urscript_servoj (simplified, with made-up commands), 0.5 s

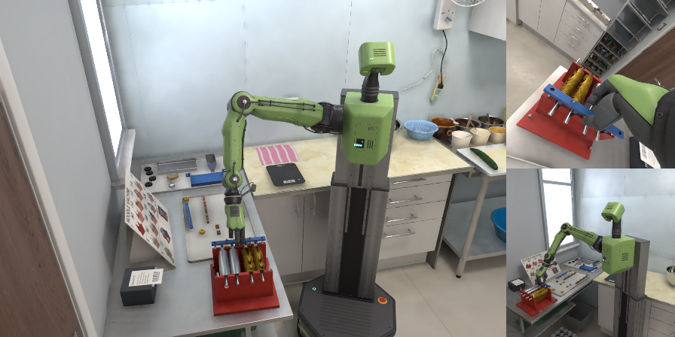R joints -50 120 98 4 100, 487 -413 1004, -1 -6 -100, 92 38 -3, 12, tips 15 34 124, 24 60 126, 6 60 125, -10 43 56. Torso joints 795. Base. Camera 1615 -16 1973, -84 -25 -49, -26 96 -3
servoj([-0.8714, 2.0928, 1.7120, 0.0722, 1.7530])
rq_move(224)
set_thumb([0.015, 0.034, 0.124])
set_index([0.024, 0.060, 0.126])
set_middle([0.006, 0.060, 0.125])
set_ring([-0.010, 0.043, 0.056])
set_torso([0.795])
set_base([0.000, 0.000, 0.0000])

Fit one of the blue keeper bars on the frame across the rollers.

servoj([-0.8979, 2.1321, 1.7006, 0.0740, 1.7814])
rq_move(255)
set_thumb([0.016, 0.045, 0.121])
set_index([0.023, 0.054, 0.124])
set_middle([0.006, 0.056, 0.123])
set_base([0.000, 0.000, 0.0002])
